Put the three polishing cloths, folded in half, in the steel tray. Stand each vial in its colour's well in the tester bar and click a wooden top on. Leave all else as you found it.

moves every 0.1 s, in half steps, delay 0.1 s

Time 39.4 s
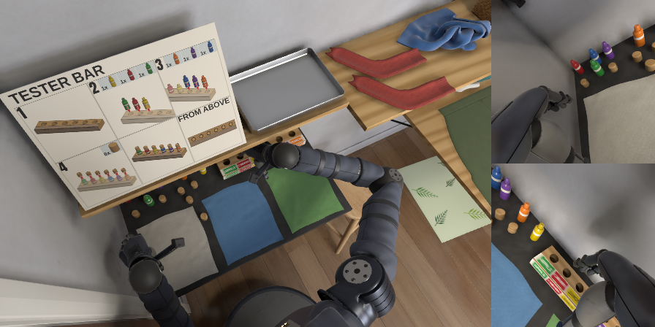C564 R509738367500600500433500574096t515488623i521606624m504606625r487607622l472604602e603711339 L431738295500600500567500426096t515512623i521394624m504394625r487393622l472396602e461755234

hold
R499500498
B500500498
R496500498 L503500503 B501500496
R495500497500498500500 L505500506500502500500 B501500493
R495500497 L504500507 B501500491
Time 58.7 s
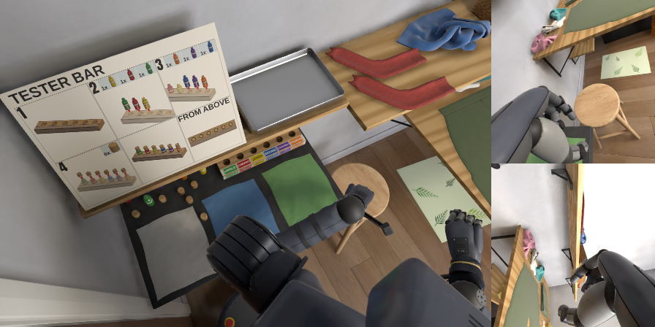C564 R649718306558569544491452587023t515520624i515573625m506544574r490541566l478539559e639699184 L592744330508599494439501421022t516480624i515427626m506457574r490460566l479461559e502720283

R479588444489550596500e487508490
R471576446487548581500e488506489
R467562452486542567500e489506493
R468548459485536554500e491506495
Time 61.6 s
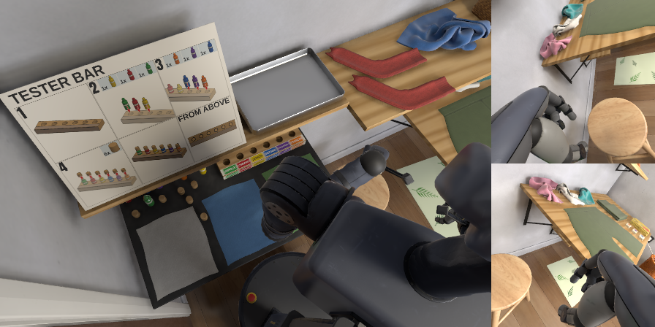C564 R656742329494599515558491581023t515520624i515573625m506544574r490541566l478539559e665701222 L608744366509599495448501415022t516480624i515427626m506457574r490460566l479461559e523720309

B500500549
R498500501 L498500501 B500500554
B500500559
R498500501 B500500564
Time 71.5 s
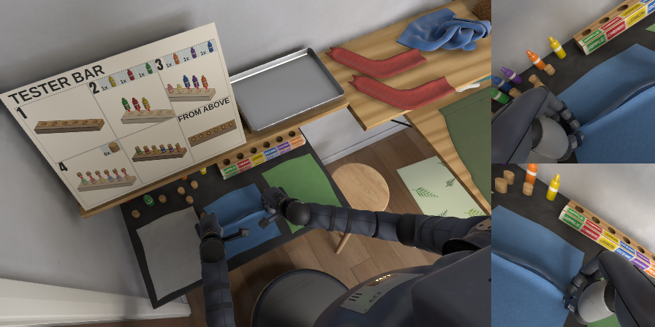C564 R520769339487599495458500591000t515536623i517552623m507544565r490541558l479540553e617715306 L478769320513599506541500409000t516463623i517446624m507456565r490459558l479459552e493716216

Rt500500501i500502501m500500501 L500504500i499498501m500500503r500500503
Rt500503500i500499500m500500503r500500502l500500502 Lt499499500i500502500m500500504r500501503l501501503
Rt501515495i502488495r500500502 Lt501487496i502513495m500500502
Rt503528487i505476487m500500501l500500501 Lt503475489i505525487m500500499r500500499l500499500
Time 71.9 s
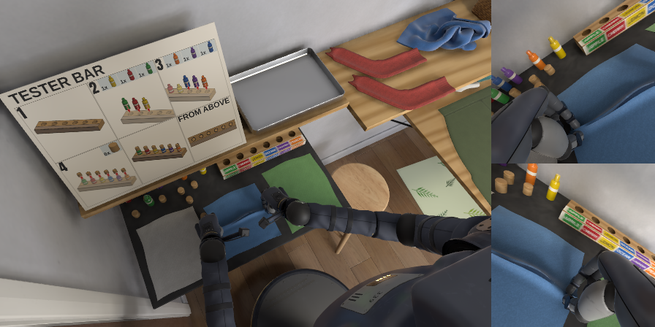C564 R520769339487599495458500591000t515537623i517552624m507544567r490541559l478540554e617715306 L479769320513599506541500409000t516463623i517446624m507456569r490459561l479460556e493716216

Rt504534482i506470481m500500498r500501499l500501499 Lt504467483i507531481m500500497r500499498l500499498
Rm500500497r500501498l501501498 Li507531481m500500497r500500497
Rt505534482m500500497r500501497 Lm500500497r500499497l500499498
Ri506470481m500501498l500500498 Lt504467483i507532481m500500497l500499498
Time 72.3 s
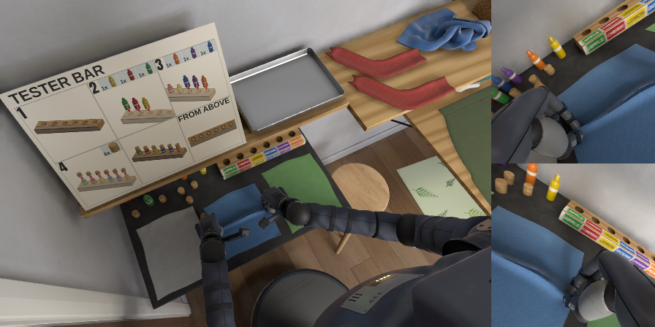C564 R520768339487599495458500591000t515538623i517550623m507544565r490542558l478541553e617715306 L479769320513599506541500409000t516462623i517447624m507456566r490459559l479459554e493716215

Rt505534482m500501498r500501498 Lm500499498r500499498l500499498
Rt505535482i506470481 Lt504466482m500499498r500499498
Li507533480
Rt505535481
Ri507469480 L498504501t504465482
R500500500t505535481 L498498501
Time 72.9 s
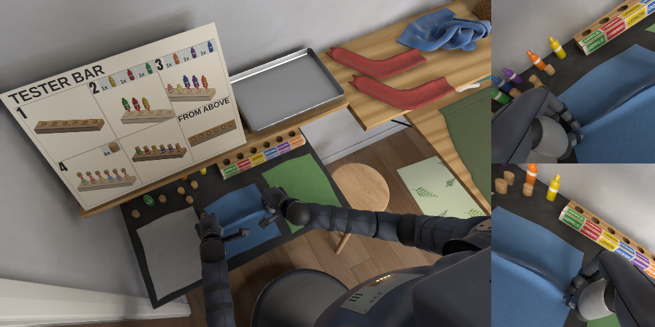C564 R520768339487599495458500591000t515539623i517550624m507545563r490543556l478541551e617715305 L479769320513599506541500409000t516463623i517448624m507455563r490457556l478458551e493716216

R500492500 L500490500i507533479
R500482500i506472482 L500480500t504464481i507534479
R500472500t511527485i505478485l500501500 L500472500
R500470500t509520489i503487491 L501470502
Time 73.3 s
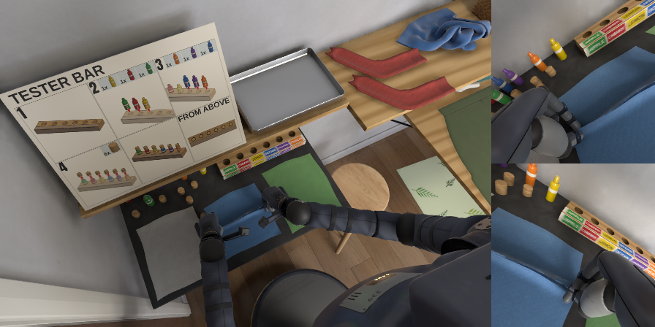C564 R520766339488599494458500591000t510553617i520534616m507545563r490543556l478541551e617715306 L478766320513599506541500409000t516462623i517448625m507455563r490457556l478458551e493716215

R500470500 L501470502
R498470501e500496513 L500472500
R498472501 L500472500
R500472500 L501470502
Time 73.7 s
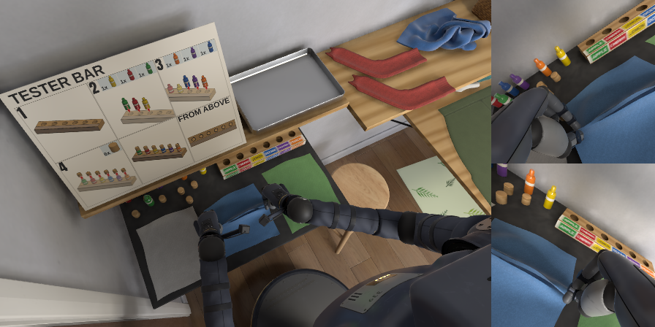C564 R520759339487599494458500591000t509554617i520535617m507545563r490543556l478542551e617715308 L479759320513599506541500409000t516463624i517448625m507455563r490457556l478458551e492716215

R502470499t509512494i502492495m500501498r499501498l500501498 L501470502
R500470500t507504500i501499499 L502472499
R500472500t506497504i500506502m500501497r500501498 L500472500
R499472498t505490506i499513504r500501498l500501498 L500472500
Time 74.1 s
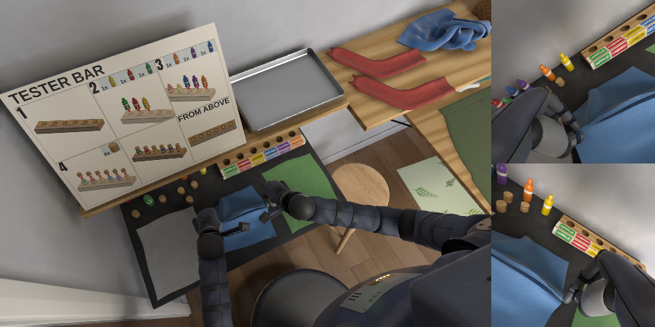C564 R520752339487599494458500591000t509552619i520536618m507546561r489544554l477543549e617714309 L479752320513599506541500409000t516463624i517448625m507455563r490457556l478458551e490715216

R500472500t505489506i499513505m500499501r500500501l501499501 L500470500
R500470500m500498504r500499503l501498503 L500470500
R500470500t504491504i500509505m500498505r500498505l502497504 L500472500
R500472500m500498505l501498504 L500472500
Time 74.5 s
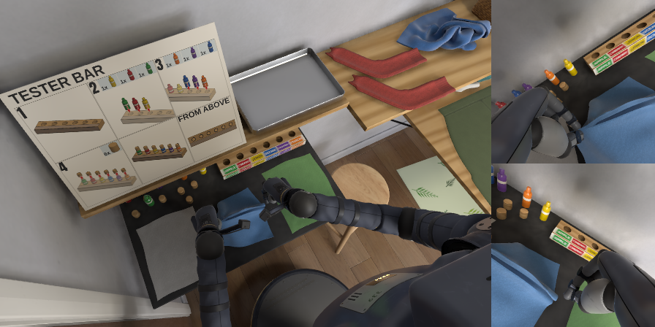C564 R520746339488599494459500591000t508548622i519542619m507545562r490543556l478542551e616714310 L479746320513599506541500409000t516463624i517448625m507455563r490457556l478458551e489715217

R500472500i501507503m500499504r500499503 L500470500
R499470498t504494502 L500470500
R499472498m500500502e493494514 L500472500
R500474500r500500501l501500501 L501474502
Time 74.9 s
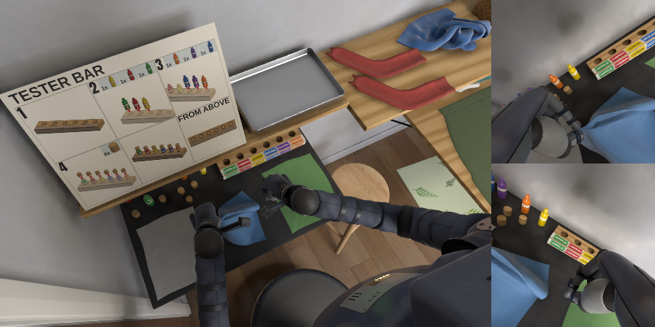C564 R520739338487599494458500591000t509547623i520544621m507544567r490542560l478540554e614713312 L479739320513599506541500409000t516463624i517448625m507455563r490457556l478458551e487714218

R501476502i501505502 L501478502
R500482500i501505502 L500482500
R499488498t503495501 L500486500
R500494500 L500492500
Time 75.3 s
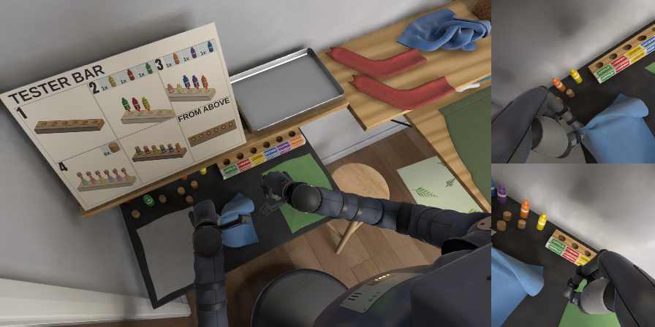C564 R520735339487599494458500591000t509545623i521546621m507544568r490542561l479540555e613713313 L479735320513599506541500409000t516463624i517448625m507455563r490457556l478458551e486714220

hold
hold
R500500500t503513495i502490495
Rt501501502i499506502m500500506r500499506l500499505
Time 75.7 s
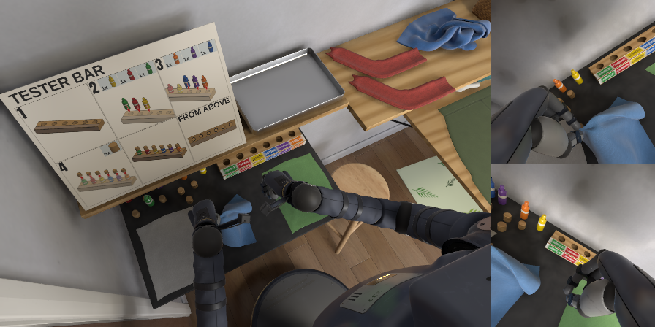C564 R520734339488599494458500591000t510542624i522549622m507544568r490542561l479540555e613713313 L479734320513599506541500409000t516463624i517448625m507455563r490457556l478458551e486714220

hold
Rr500499504
Rt501499501i496503501
hold
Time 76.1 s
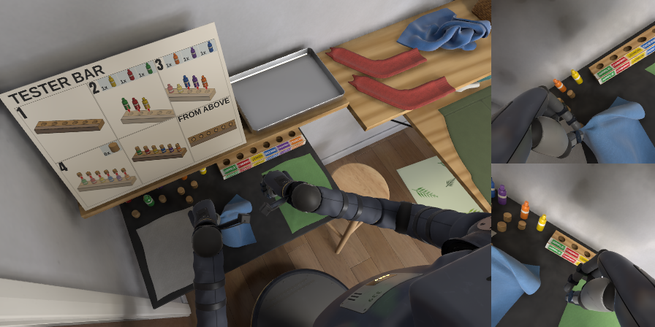C564 R520734339488599494458500591000t511542626i520555624m507544573r490540566l479539560e613713313 L479734320513599506541500409000t516463624i517448625m507455563r490457556l478458551e486714220

Ri499502501
Rt500497500i499506501m500499502
Rt499484502i499519503m499501516
Rt501465501i502528503m498519539
